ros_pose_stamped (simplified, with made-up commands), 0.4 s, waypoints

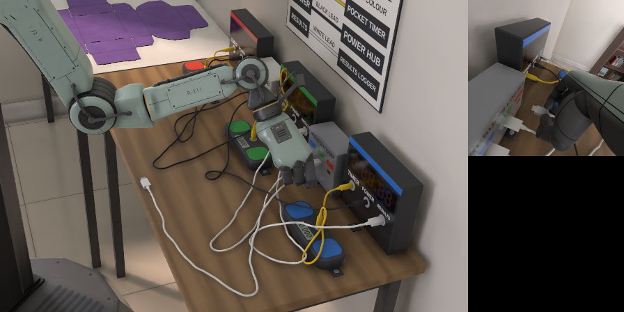R 666 229 827, 20 23 -95, 71 -70 -2, 4, tips 22 39 128, 24 70 131, 8 54 76, -14 52 67. Base. Camera 1005 -902 1702, -34 75 -57, 90 43 4
pose: {position: {x: 0.6664, y: 0.2293, z: 0.8270}, orientation: {x: -0.913, y: -0.379, z: -0.137, w: 0.067}}
gripper: {position: 0.0037}
thumb: {thumb_x: 0.0222, thumb_y: 0.0389, thumb_z: 0.1284}
index: {index_x: 0.0241, index_y: 0.0697, index_z: 0.1313}
middle: {middle_x: 0.0084, middle_y: 0.0536, middle_z: 0.0756}
ring: {ring_x: -0.0135, ring_y: 0.0516, ring_z: 0.0672}
base: {forward: 0.0000, left: 0.0000, turn_left: 0.000}

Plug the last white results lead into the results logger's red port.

pose: {position: {x: 0.6835, y: 0.2466, z: 0.8307}, orientation: {x: -0.914, y: -0.375, z: -0.143, w: 0.057}}
gripper: {position: 0.0000}
thumb: {thumb_x: 0.0230, thumb_y: 0.0441, thumb_z: 0.1263}
index: {index_x: 0.0252, index_y: 0.0637, index_z: 0.1282}
middle: {middle_x: 0.0084, middle_y: 0.0532, middle_z: 0.0760}
ring: {ring_x: -0.0135, ring_y: 0.0516, ring_z: 0.0671}
